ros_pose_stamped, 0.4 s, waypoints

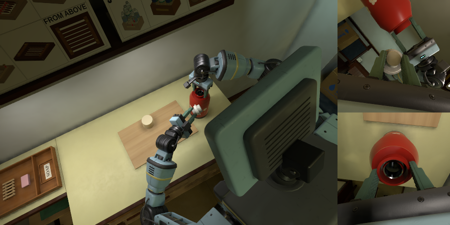R 578 -159 1004, -1 0 -100, 99 17 -1, 60. L 501 -33 1036, 26 -95 -18, 66 3 75, 29. Base. Camera 177 263 1853, 43 -23 -87, -62 -78 -10
right_pose: {position: {x: 0.5784, y: -0.1586, z: 1.0043}, orientation: {x: -0.645, y: -0.764, z: 0.003, w: 0.006}}
right_gripper: {position: 0.0598}
left_pose: {position: {x: 0.5010, y: -0.0331, z: 1.0355}, orientation: {x: 0.683, y: 0.355, z: -0.138, w: 0.623}}
left_gripper: {position: 0.0295}
base: {forward: 0.0000, left: 0.0000, turn_left: 0.000}

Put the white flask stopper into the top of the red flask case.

right_pose: {position: {x: 0.5784, y: -0.1586, z: 1.0008}, orientation: {x: -0.673, y: -0.739, z: 0.003, w: 0.006}}
right_gripper: {position: 0.0496}
left_pose: {position: {x: 0.5008, y: -0.0333, z: 1.0356}, orientation: {x: 0.683, y: 0.355, z: -0.138, w: 0.624}}
left_gripper: {position: 0.0004}
base: {forward: 0.0004, left: -0.0003, turn_left: 0.000}
